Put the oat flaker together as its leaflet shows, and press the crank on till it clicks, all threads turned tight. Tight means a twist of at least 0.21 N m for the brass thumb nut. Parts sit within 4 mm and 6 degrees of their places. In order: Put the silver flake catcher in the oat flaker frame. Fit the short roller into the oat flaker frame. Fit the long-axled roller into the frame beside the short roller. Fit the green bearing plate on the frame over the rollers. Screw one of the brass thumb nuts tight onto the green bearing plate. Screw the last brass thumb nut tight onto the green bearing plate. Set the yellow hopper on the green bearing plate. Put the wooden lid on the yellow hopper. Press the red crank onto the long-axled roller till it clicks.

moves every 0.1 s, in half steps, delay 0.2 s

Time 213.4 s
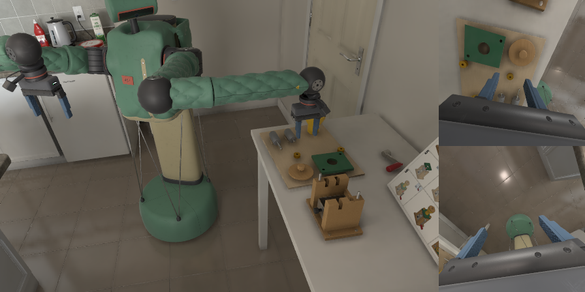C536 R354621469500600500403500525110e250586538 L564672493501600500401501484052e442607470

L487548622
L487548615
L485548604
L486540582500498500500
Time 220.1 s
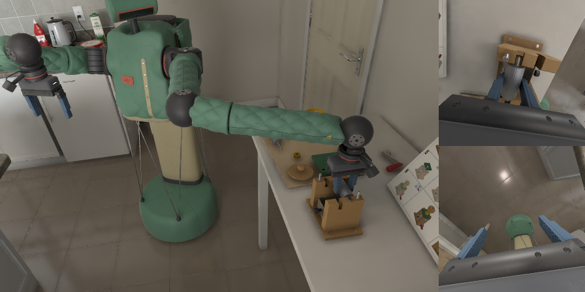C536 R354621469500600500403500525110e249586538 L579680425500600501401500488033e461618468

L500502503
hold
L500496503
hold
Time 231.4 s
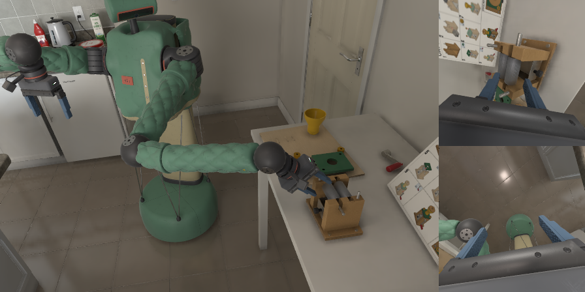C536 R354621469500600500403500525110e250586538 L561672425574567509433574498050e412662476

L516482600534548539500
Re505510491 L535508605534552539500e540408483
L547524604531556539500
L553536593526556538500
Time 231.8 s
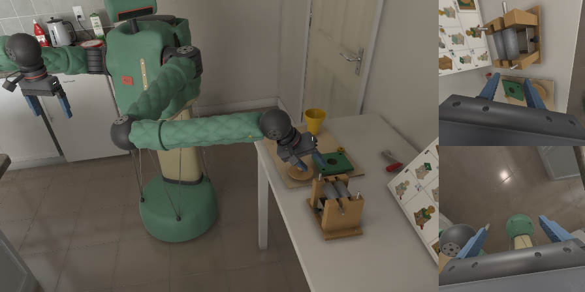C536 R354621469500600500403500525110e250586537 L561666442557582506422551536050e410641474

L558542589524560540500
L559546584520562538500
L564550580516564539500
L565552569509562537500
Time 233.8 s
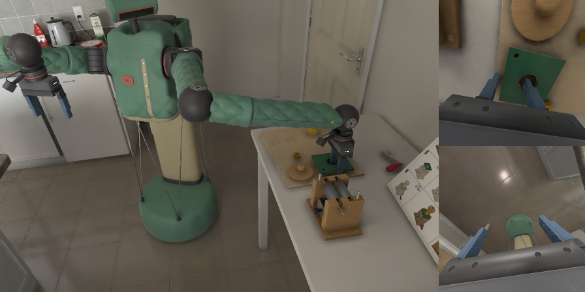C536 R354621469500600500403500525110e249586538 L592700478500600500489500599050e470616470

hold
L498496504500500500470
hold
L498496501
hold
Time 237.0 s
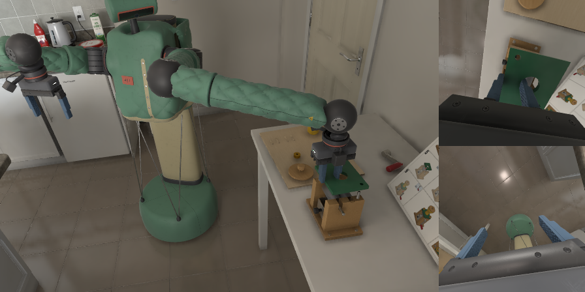C536 R354622469500600500403500525110e250586538 L566667424500600500599500514034e451594473

L498494504
hold
hold
L500496503
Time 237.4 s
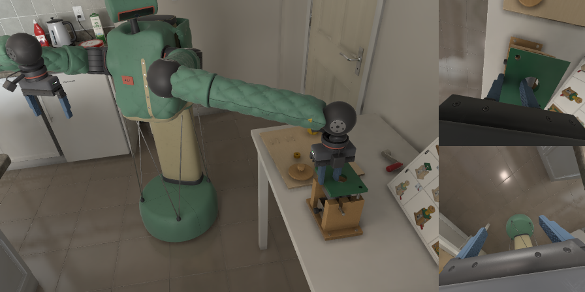C536 R354621469500600500403500525110e249586538 L566668424500600500599500512034e450594473

L498500504500500497500
L498504504
L498504504
L500504503
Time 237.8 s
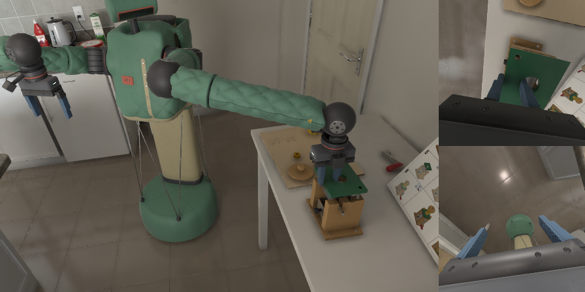C536 R354621469500600500403500525110e249586538 L566668424501600500599499512034e450595473

L500506503
L500506503
L498504504
L498504504
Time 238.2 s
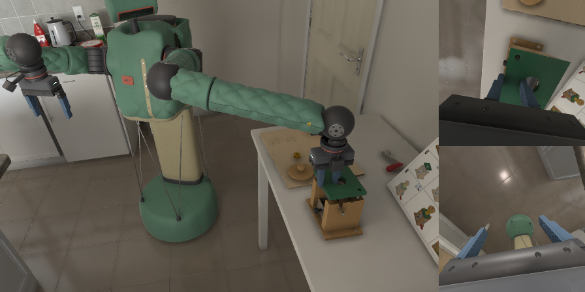C536 R354621469500600500403500525110e249586538 L566671424501600500599499512034e450596473

L498504501
L500504503
L500504503
L498506504
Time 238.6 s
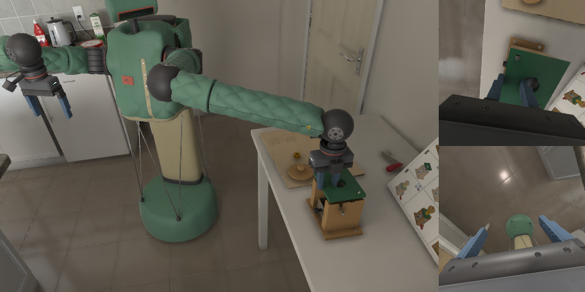C536 R354621469500600500403500525110e249586538 L566673424501600500599499512034e450597472

L498506504
L500502503
hold
hold
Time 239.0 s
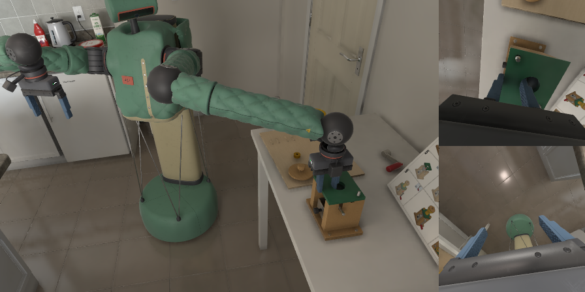C536 R354621469500600500403500525110e249586538 L566676424501600500599499512034e450598472

hold
L498500501499500498512
hold
hold
hold
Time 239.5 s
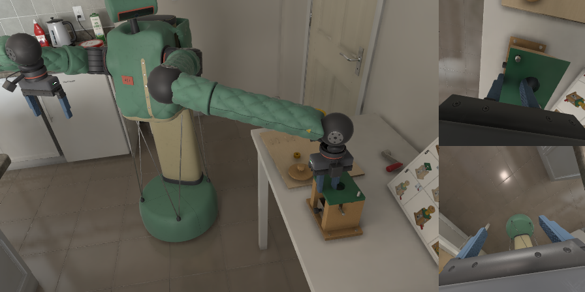C536 R354621469500600500403500525110e250586538 L566676424501600500599499512034e450599472

L498480504
L498456507
L498438520500482500500
L496432544500452500500
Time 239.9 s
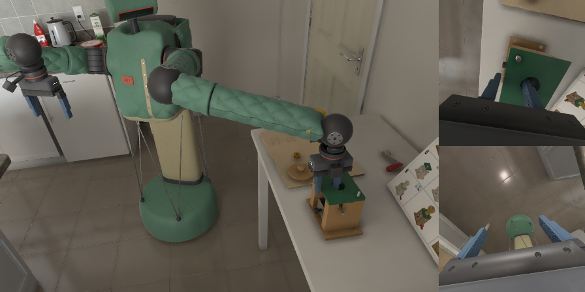C536 R354622469500600500403500525110e250586538 L566676424501600500599499512046e450598472

L494446573500424500500
L491466601500404500500
L491492617500396500500
L492510621500394500500
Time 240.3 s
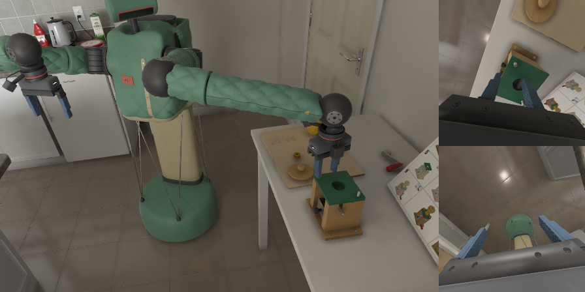C536 R354621469500600500403500525110e249586538 L565664432501600500590499543046e446593474

L492524619501396502500
L493534616501396502500
L491542614501396502500
L491548614500394500500e491548489
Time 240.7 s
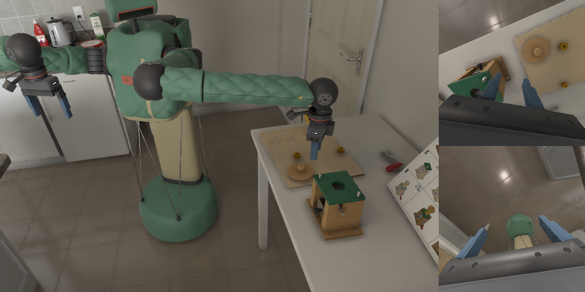C536 R354621469500600500403500525110e250586538 L563665457501600500534500594046e439597473

L492552609500396500500
L493556607501394502500
L494562602501396502500
L495566593501400502500
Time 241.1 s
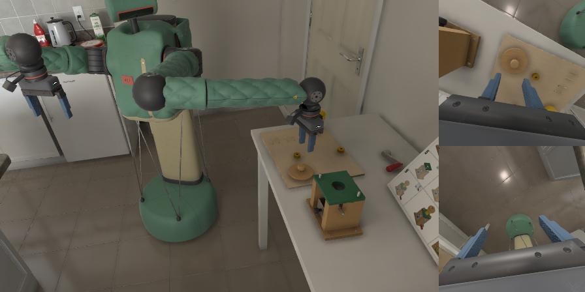C536 R354621469500600500403500525110e250586538 L562676480500600500459500591046e438605471

L496558575501416502500
L498542555500438500500
L496524534500462500500
L497508515
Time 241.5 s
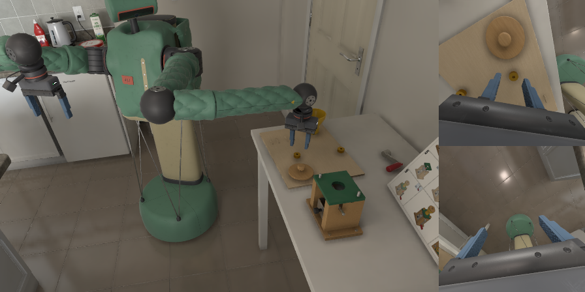C536 R354621469500600500403500525110e250586537 L561688498499600500412499547046e442615469

hold
L500496503502500499500
hold
L498496501500500500500
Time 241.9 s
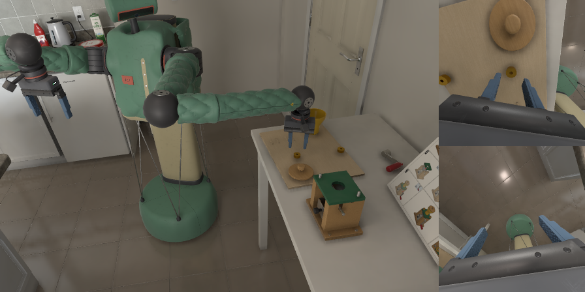C536 R354621469500600500403500525110e250586538 L561693503499600500403499525046e444618468

L498504501
L501520502
L501532502499500498500
L500540503
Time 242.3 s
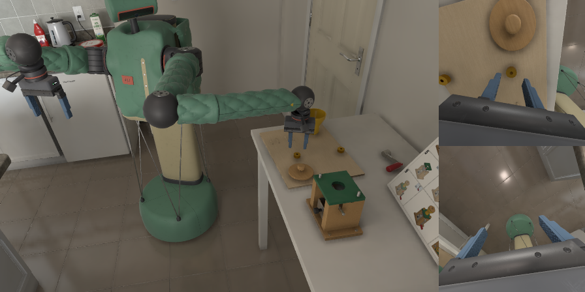C536 R354621469500600500403500525110e250586537 L561694503499600500403499525046e443618468

L500538503
L500532503
L498518501
L498506504
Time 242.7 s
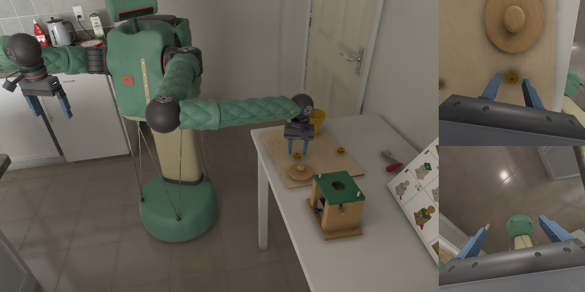C536 R354621469500600500403500525110e250586537 L561702503500600500403500525046e444623468

hold
hold
L498496501500500500468
hold
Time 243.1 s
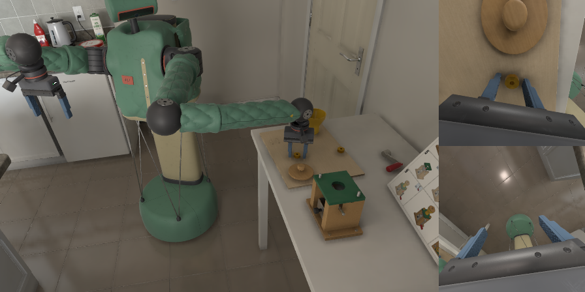C536 R354621469500600500403500525110e250586538 L561705503500600500403500525046e445625468

hold
hold
hold
hold
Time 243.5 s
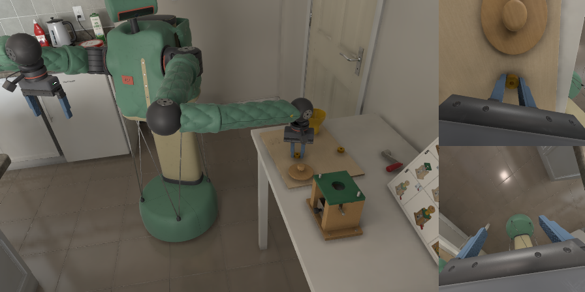C536 R354621469500600500403500525110e250586537 L561705503500600500403500525025e444625468

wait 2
L499470498500498500500
L501442489500494500500
L504418463500482500500
L511406437500468500500
L518402414500460500500
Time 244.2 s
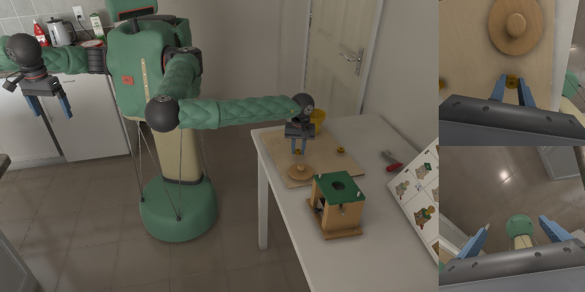C536 R354621469500600500403500525110e250586538 L561698501500600500402500521025e444622468

L524410404499460498500
L526420398499460498500
L530424390498460501500
L532436390498460501500
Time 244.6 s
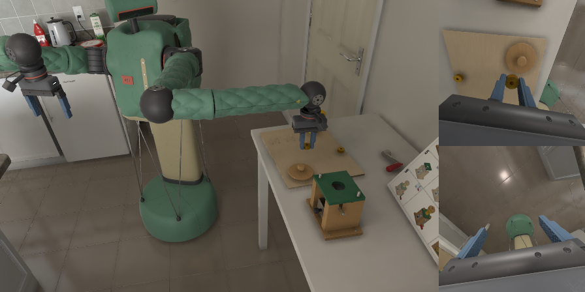C536 R354621469500600500403500525110e250586537 L566679482500600500400500493025e442614469

L534444389499460498500
L533454384499460498500
L535460377499460498500
L537472376497460500500
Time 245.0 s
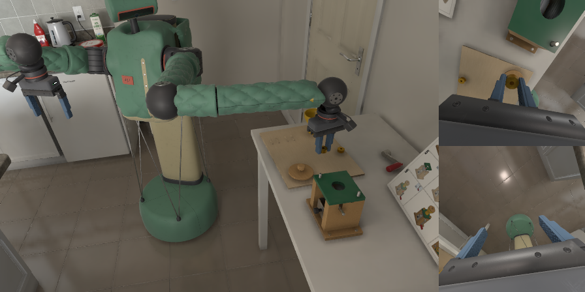C536 R354621469500600500403500525110e250586538 L572667461500600501405500467025e447611469

L538486375497460500500
L538502378497460500500
L534518389497462500500
L524522414497470500500
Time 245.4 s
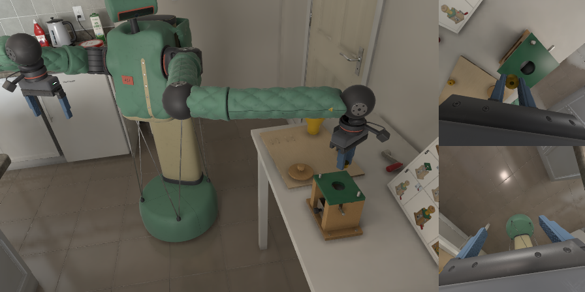C536 R354621469500600500403500525110e250586538 L581662431500600501421501438025e459612469

L514520443497480500500
L504510473497490500500
hold
hold
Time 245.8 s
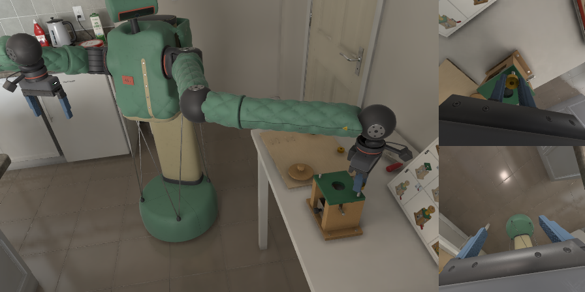C536 R354621469500600500403500525110e249586538 L586667414500600501435501424025e472616470

hold
hold
hold
L501496504
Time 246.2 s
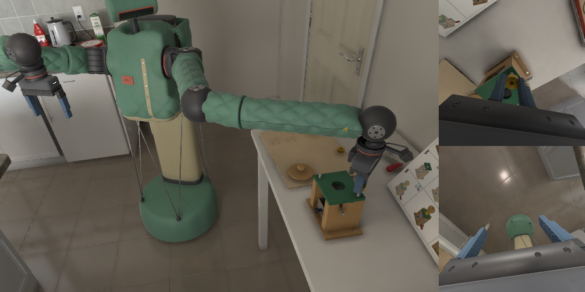C536 R354621469500600500403500525110e249586538 L586667414500600500435500424025e472616470

L501496504
hold
hold
hold
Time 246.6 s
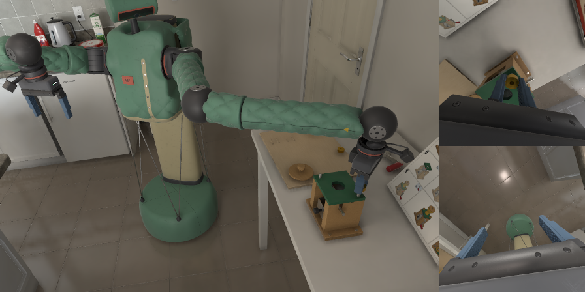C536 R354621469500600500403500525110e249586538 L586667414500600500435500424025e473616470

L497500502
L497506502499500498500
L497508502
L497506502
L498506504
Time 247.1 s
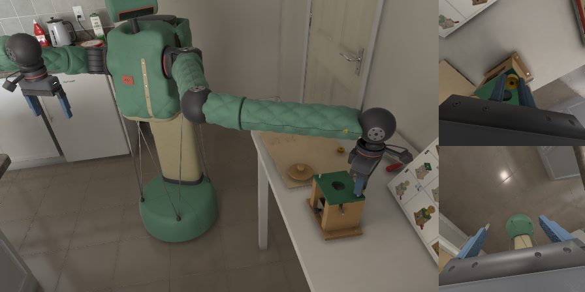C536 R354621469500600500403500525110e249586538 L586669414500600500435500424025e472617470

L498506504
L498506504
L497506502
hold
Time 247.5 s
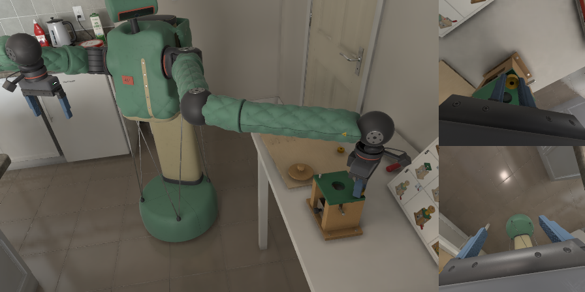C536 R354621469500600500403500525110e249586538 L586671414500600500435500424025e472618470

L498494504
hold
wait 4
L497494502500544500500
L497494502500590500500
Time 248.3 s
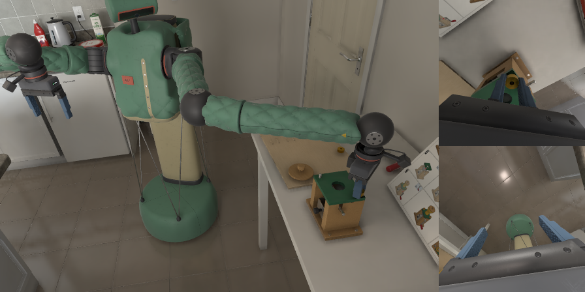C536 R354621469500600500403500525110e249586538 L586672414500600500435500424025e472619470

L497496502500608500500
L497496502500612500500
L498496504500612500500
L498496504500614500500
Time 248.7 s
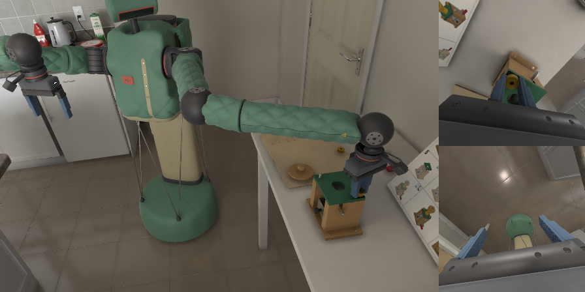C536 R354621469500600500403500525110e249586538 L586672414500600500406500465025e472618470

L497496502500612500500
L497496502500612500500
L497496502500610500500
L497496502500610500500
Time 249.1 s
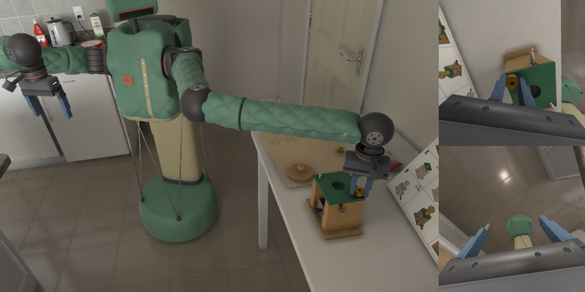C536 R354621469500600500403500525110e249586538 L586672414500600500411500545025e472616470

L497496502500612500500
L497496502500612500500
L497496502500610500500
L498496504500612500500
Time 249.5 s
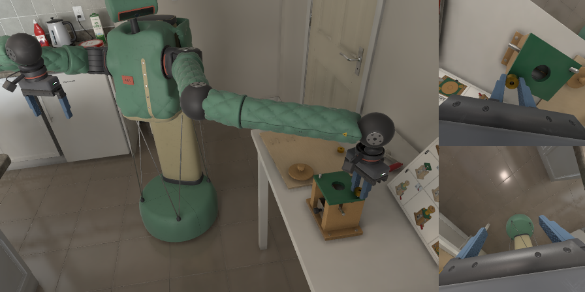C536 R354621469500600500403500525110e249586538 L586672414500600500472500596025e472614470

L498496504500612500500
L498496504500610500500
L497496502500610500500
L497496502500612500500
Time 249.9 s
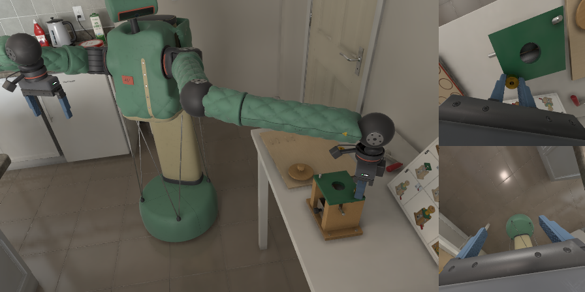C536 R354621469500600500403500525110e249586538 L586672414500600500541500591025e473611471

L497496502500612500500
L498496504500610500500
L498496504500612500500
L498496504500610500500
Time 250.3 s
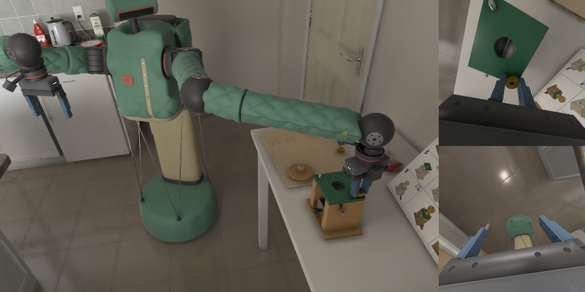C536 R354621469500600500403500525110e249586538 L586672414500600500597500523025e473608472

L498496504500608500500
L498496504500610500500
L498496504500610500500
L498496504500612500500
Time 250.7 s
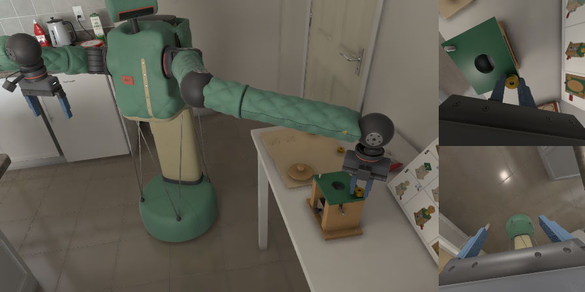C536 R354621469500600500403500525110e249586538 L586672414500600500583500444025e474604473

L497496502500610500500
L497496502500586500500
L497496502500552500513
L498496504500524500500
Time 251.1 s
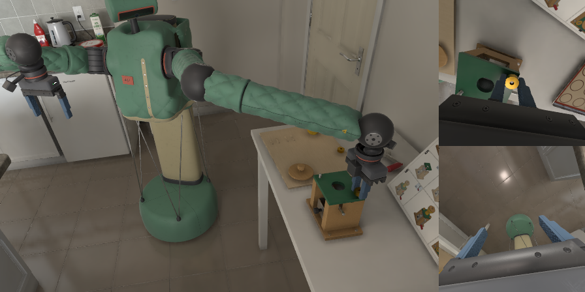C536 R354621469500600500403500525110e249586538 L586672414501600500516500401025e475599474

hold
hold
L498494501500496500500
L498494501500462500500
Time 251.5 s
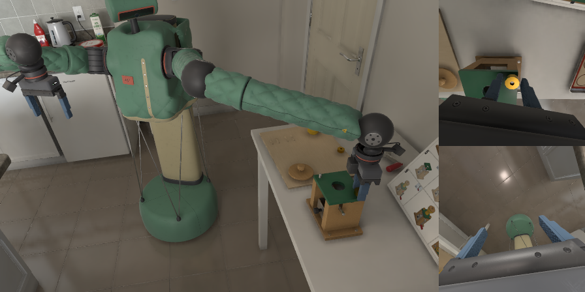C536 R354621469500600500403500525110e249586538 L586672414500600500491500400038e475597475

L498494504500418500500
L498496504500394500500
L498496504500388500500
L498496501500388500500
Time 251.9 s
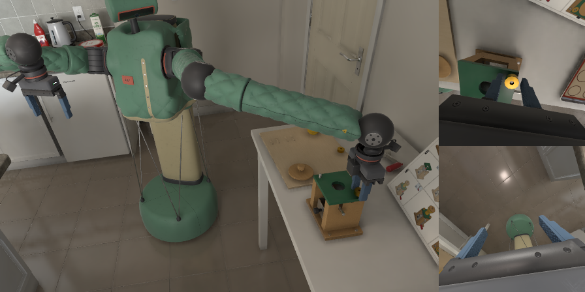C536 R354621469500600500403500525110e249586538 L586672414500600500520500402038e475599474

L498494501500388500500
L498496504499388498500
L498496504499388498500
L497494502500388500500
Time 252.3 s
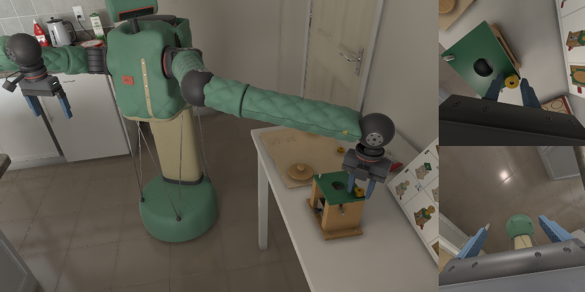C536 R354621469500600500403500525110e249586538 L586672414500600501580500440038e474604473

L498494504500388500500
L500496503500388500500
L498496501500390500500
L498496504500388500500
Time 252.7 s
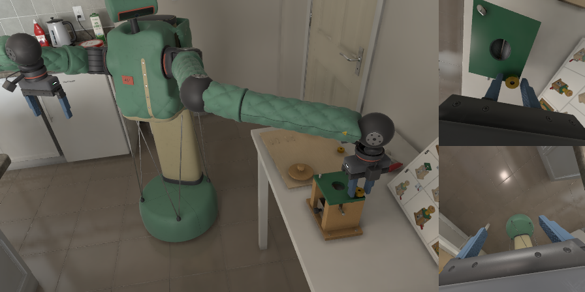C536 R354621469500600500403500525110e249586538 L586672414500600501596500529038e473608471

L498496504500388500500
L498496504500386500500
L500494503500388500500
L498494501500390500500
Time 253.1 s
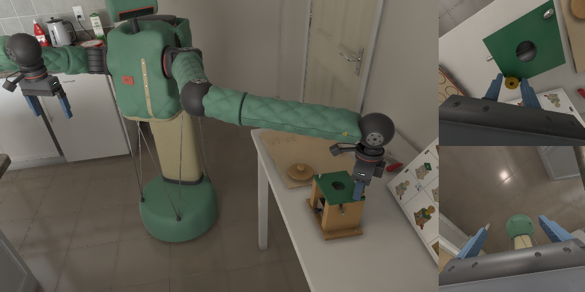C536 R354621469500600500403500525110e249586538 L586672414499600500544500590038e473612471

L498496501500388500500
L498496504500386500500
L498496504500390500500
L498494504500390500500
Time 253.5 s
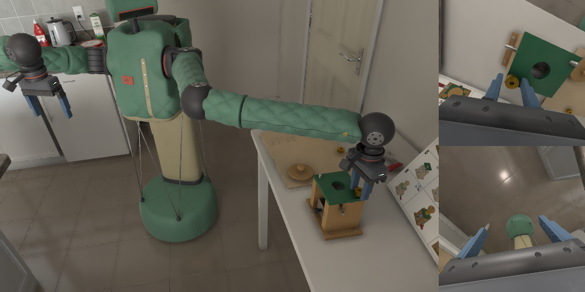C536 R354621469500600500403500525110e249586538 L586672414499600500463500593038e473614470

L500494503500388500500
L500496503500386500500
L498496501500388500500
L497496502500388500500
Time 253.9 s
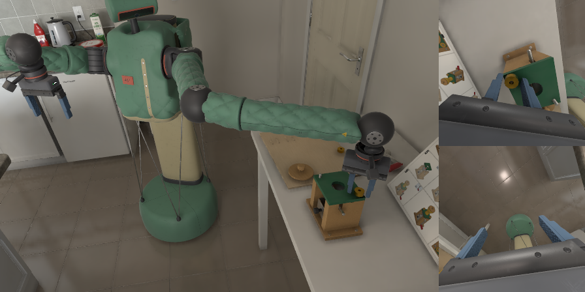C536 R354621469500600500403500525110e249586538 L586671414500600500407500536038e472616470

L498496504500390500500
L498496504500416500500
L500494503500450500476
L500494503500478500500
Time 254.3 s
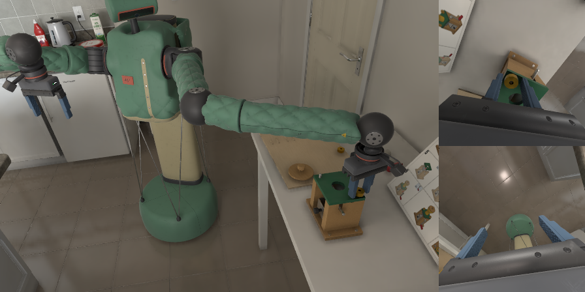C536 R354621469500600500403500525110e249586538 L586672414500600500410500456038e472618470

L500496503500492500500
L497496502500498500500
hold
hold
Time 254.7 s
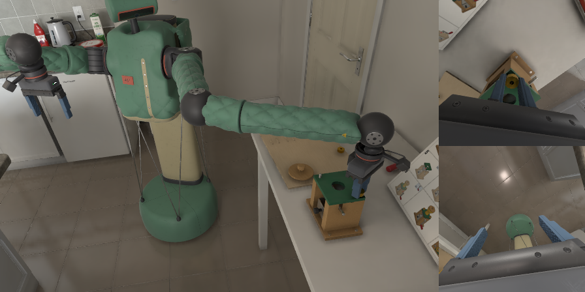C536 R354621469500600500403500525110e249586538 L586671414500600500423500436025e472619470

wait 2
L498496504500546500500
L498496504500592500500
L497496502500612500500
L497496502500616500500
